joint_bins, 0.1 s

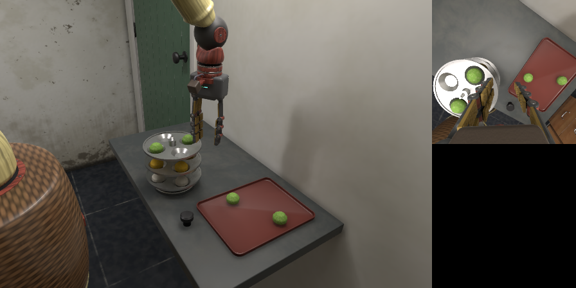R joints 7 12 34 94 0 40 -32, 559 -69 947, -1 0 -100, 42 -91 -1, 48. Torso joints 248. Base. Camera 87 -620 1323, 59 64 -49, 75 -66 4

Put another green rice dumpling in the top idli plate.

135 134 129 124 128 125 121 94 128 128 128 128
